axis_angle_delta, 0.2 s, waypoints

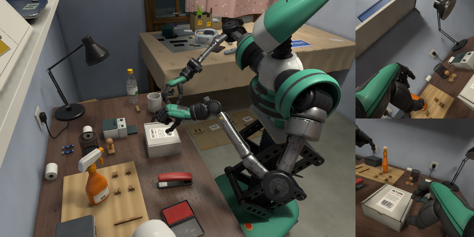R 455 -209 174, 18 47 -86, 96 10 26, 40, tips 15 20 125, 24 74 125, 6 75 126, -10 40 66, -21 39 60. L 537 62 239, 61 -4 -79, -74 30 -60, 36, tips 15 -13 124, 15 -84 126, 6 -44 74, -10 -40 66, -21 -39 59. Base. Camera 595 825 821, -13 -80 -58, -99 16 0

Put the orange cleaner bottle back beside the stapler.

right position: -0.2 -2.4 1.1; rotation: -0.32 -0.74 -0.59 2.5; gripper: 4.0; thumb: 0.0 0.0 0.0; index: 0.0 -0.1 0.0; middle: 0.0 0.0 0.0; ring: 0.0 0.1 0.0; little: 0.1 0.0 0.0
left position: 4.6 2.0 2.0; rotation: 0.79 0.43 -0.44 9.1; gripper: 3.1; thumb: 0.0 -0.3 0.0; index: 0.0 0.9 0.0; middle: 0.0 0.0 -0.1; ring: 0.0 0.0 -0.1; little: 0.0 0.0 -0.1
base: 0.0 0.0 0.0
